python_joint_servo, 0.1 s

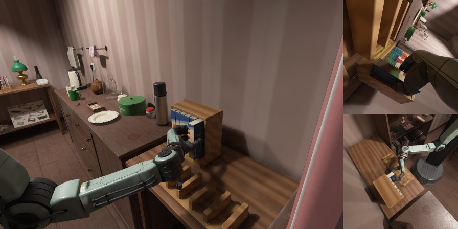R joints 47 16 83 75 -63 -161, 669 -343 124, 90 -41 -16, 40 91 -4, 38, tips 20 28 149, 27 85 150, 5 85 150, -16 85 146. Torso joints 629. Camera 52 -573 525, 81 42 -40, 44 -90 -6
arm.servo_j([0.824, 0.286, 1.455, 1.308, -1.098, -2.807])
arm.gripper.move(0.038)
arm.move_thumb(0.020, 0.028, 0.149)
arm.move_index(0.027, 0.085, 0.150)
arm.move_middle(0.005, 0.085, 0.150)
arm.move_ring(-0.016, 0.085, 0.146)
torso.move(0.629)

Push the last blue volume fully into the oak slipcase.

arm.servo_j([0.840, 0.236, 1.524, 1.304, -1.118, -2.792])
arm.gripper.move(0.037)
arm.move_index(0.028, 0.084, 0.150)
